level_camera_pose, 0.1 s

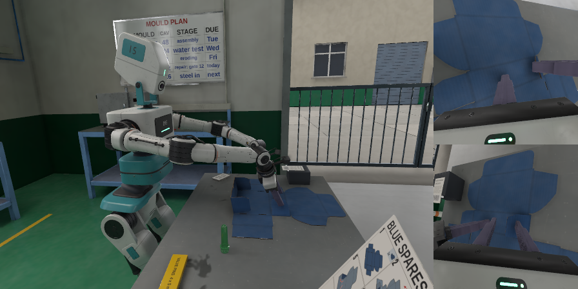R 257 485 991, 40 85 36, -13 44 -89, 54. L 262 526 1088, 25 84 -47, -28 -40 -87, 0. Base. Camera 544, -1 23 97, 100 4 0
R564621498540585536487544411054 L566631522525584453472460413000 B500500500

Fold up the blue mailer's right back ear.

R565626500540585535487542410047 L565635522524585454472461412000
